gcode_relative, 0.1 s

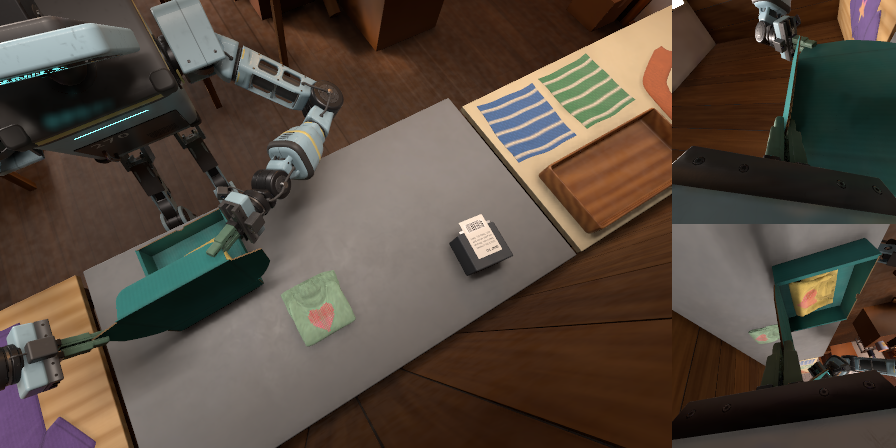R 600 -181 265, 0 65 -76, -100 0 0, 3. L 559 85 297, 53 -82 23, 40 0 -92, 3. Base. Camera 822 201 956, -28 19 -94, 49 87 2

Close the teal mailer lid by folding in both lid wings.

T1 G91 G1 X0.0 Y0.0 Z0.0 A0.0 B0.0 C0.0 S4.7
T2 G91 G1 X-0.5 Y0.0 Z0.1 A0.0 B1.6 C-0.5 S4.6
